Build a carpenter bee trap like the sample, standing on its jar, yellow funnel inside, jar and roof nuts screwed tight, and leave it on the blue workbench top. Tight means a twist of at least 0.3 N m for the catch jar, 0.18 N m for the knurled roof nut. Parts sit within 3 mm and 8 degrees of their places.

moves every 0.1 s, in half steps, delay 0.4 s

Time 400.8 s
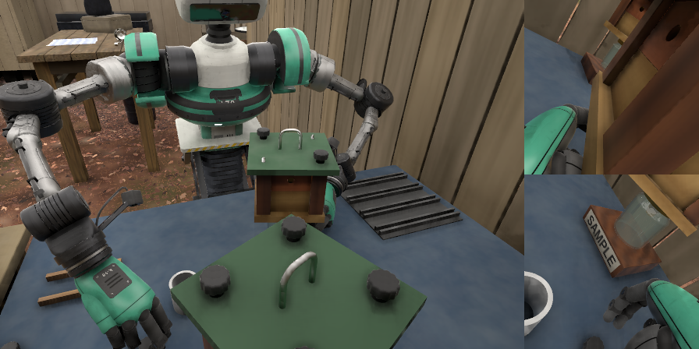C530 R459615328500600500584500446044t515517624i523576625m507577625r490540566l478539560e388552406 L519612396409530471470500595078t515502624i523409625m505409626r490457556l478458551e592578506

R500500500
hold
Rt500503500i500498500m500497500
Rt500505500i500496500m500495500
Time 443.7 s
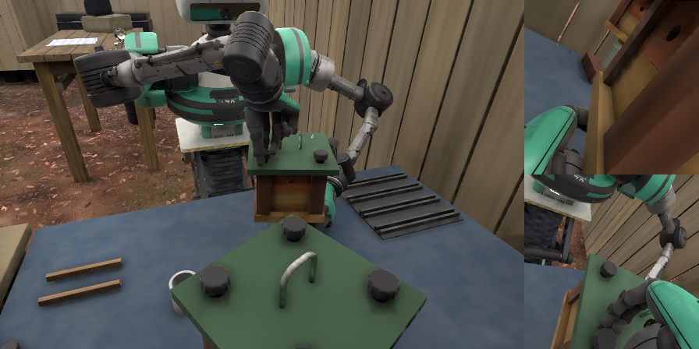C530 R505563383501600500529500596031t515524625i523570626m506570625r491540566l478539560e433535401 L519612396409530471470500595078t515502624i524409625m506409626r490457556l478458551e592578506

Rt500505500i500494500m500496500
Rt500506500m500495500
Rt500506500i500493500m500495500
Rt500501500i500493500m500495500
Ri500498499m500495500
R500500500500504500500t500500499m500495500e494492500 Lt501464498i499518500
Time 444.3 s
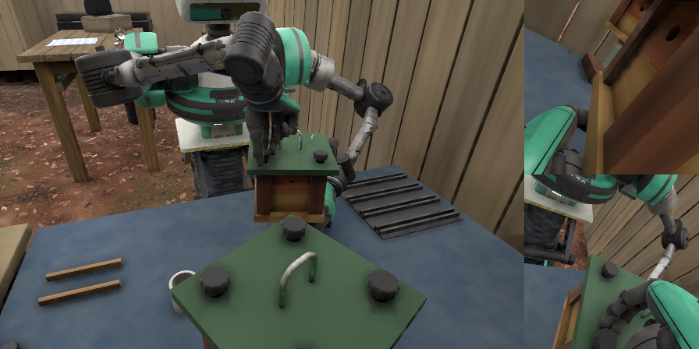C530 R504563383500600500529500596029t515525625i523569626m506569625r491540566l478539560e434535401 L519612396409530471470500595078t515502624i524409625m506409626r490457556l478458551e592578506

R500500500500522500500t500508498i500493498m500498499
R498498499500546500500t501518495i499488497m500495497r499500498l500501498
R497498497500572500500t502525492i498485496m499491495r500500497l501500497
R499498497500592500500t504526491i497485495m499489495r500500497l501501497e402498497
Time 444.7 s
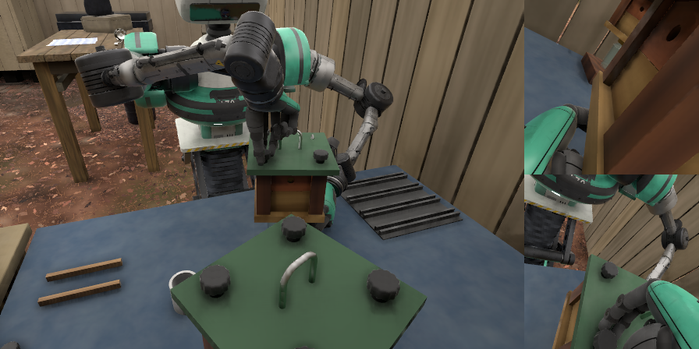C530 R505563383500600500529500596022t515526625i524564626m506563626r491540566l478539560e434535401 L519612396409530471470500595078t515502624i524409625m506409626r490457556l478458551e592578506

R498498499501600498500t506528490i496484494m499488494r500500497l501501497
R498498499501602498500t507529489i496483494r500500497e404474514
R500498500501602498500r500500497l500500498
R500498500501602498500r500500497l500500498
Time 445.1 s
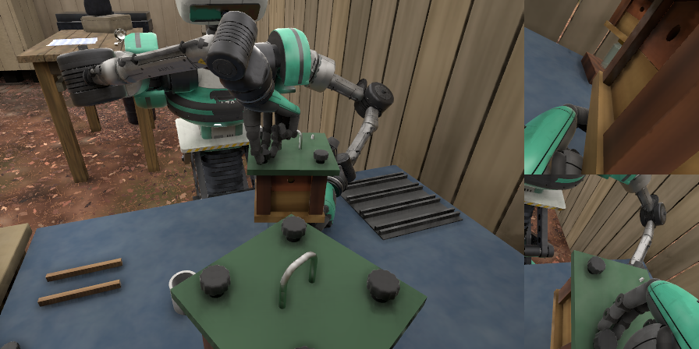C530 R505563383499600500558500582018t513528624i525562626m506562625r490540564l479539558e424535400 L519612396409530471470500595078t515502624i524409626m506409626r490457556l478458551e592578506

R499498502498602499500
R499498502498602499500r500501498l500501498e480436529
R501498503500602500500
R501498503500602500500
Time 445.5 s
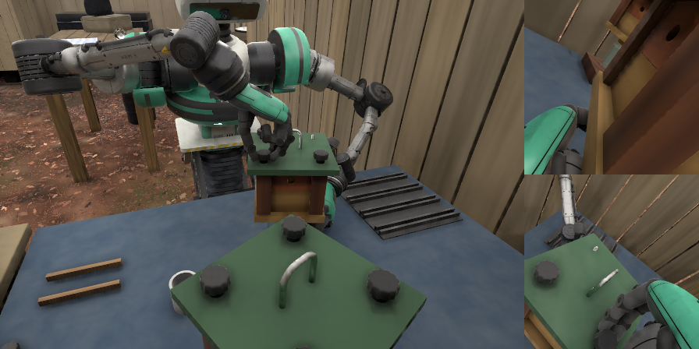C530 R504563382499600500598501521018t514529624i524562626m506561625r490540560l479540555e404530403 L519612396409530471470500595078t515502624i524409626m506409626r490457556l478458551e592578506

R499498502500602500500r499501499l500501499e545434523
R499500502497600501500
R499498502497582501500
R501498503499564502500t507529490r500501499l500500499e556468515
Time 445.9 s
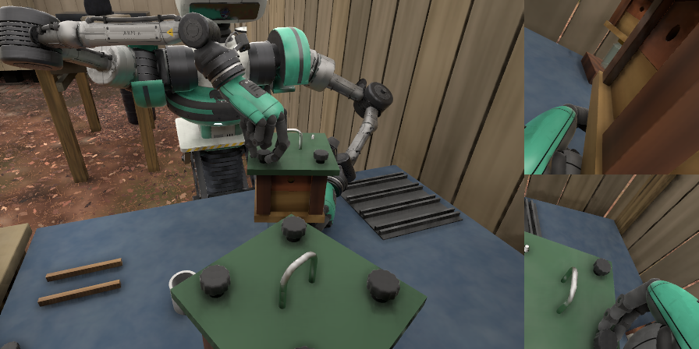C530 R504563382500600501586501449017t513529624i524562626m506561624r491541558l479541552e399518408 L519612396409530471470500595078t515502624i524409626m506409626r490457556l478458551e592578506

R499500502499556502500
R499500502499554502500
R499498502501552503500
R501500503501552503500t508528489i497482493r500501500e555486512
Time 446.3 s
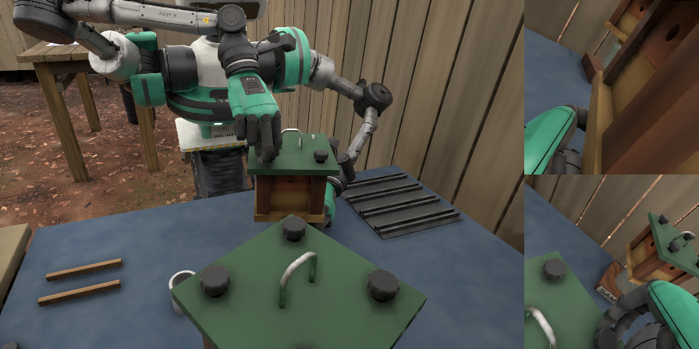C530 R504563383501600500533500406017t513529624i524562626m506561625r490542557l478542551e409507412 L519612396409530472470500595078t514502624i524409626m506409626r490457556l478458551e592579506

R501500503501554503500
R501500503501554503500
R499500502501552503500
R499500502499552502500
